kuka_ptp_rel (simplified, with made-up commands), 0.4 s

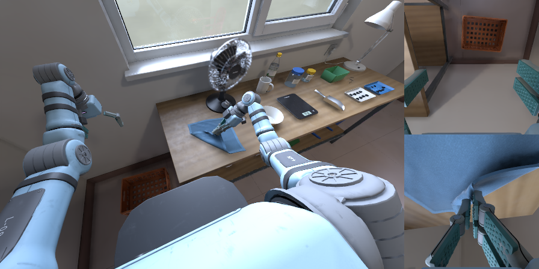R joints 33 27 69 59 -100 -76, 467 -263 68, 12 57 -81, -96 27 4, 2. L joints 70 0 45 0 -115 0, 554 212 200, 0 0 -100, 0 100 0, 120. Torso joints 339. Camera 89 -28 630, 55 -22 -80, -37 -93 0

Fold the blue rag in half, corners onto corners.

R: PTP_REL {A1 4.19, A2 8.14, A3 -15.67, A4 5.10, A5 6.17, A6 -7.35}
R: GRIP(0.2)
L: PTP_REL {A1 -0.02, A2 0.00, A3 0.05, A4 0.00, A5 -0.03, A6 0.00}
